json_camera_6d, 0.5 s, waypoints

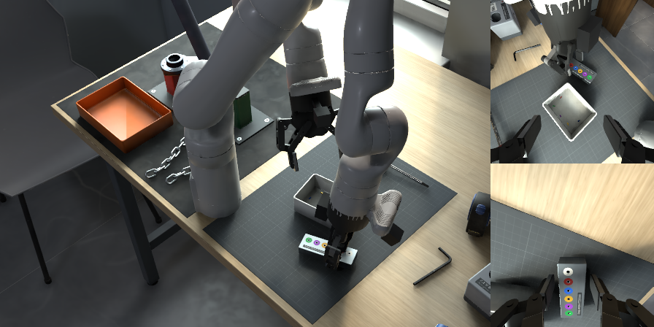R 171 156 1173, -5 66 75, -44 66 -61, 53. L 139 -7 1212, 16 95 26, -98 19 -8, 85. Camera 981, -8 -70 -71
{"right": {"position": [0.171, 0.156, 1.173], "rotation": [0.898, 0.357, -0.258, -0.438, 0.660, -0.611], "gripper": 0.053}, "left": {"position": [0.139, -0.007, 1.212], "rotation": [0.123, 0.241, -0.963, -0.979, 0.189, -0.078], "gripper": 0.085}}

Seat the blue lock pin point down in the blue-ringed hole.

{"right": {"position": [0.164, 0.129, 1.145], "rotation": [0.910, 0.322, -0.261, -0.414, 0.681, -0.604], "gripper": 0.053}, "left": {"position": [0.139, -0.007, 1.212], "rotation": [0.123, 0.241, -0.963, -0.979, 0.189, -0.078], "gripper": 0.085}}
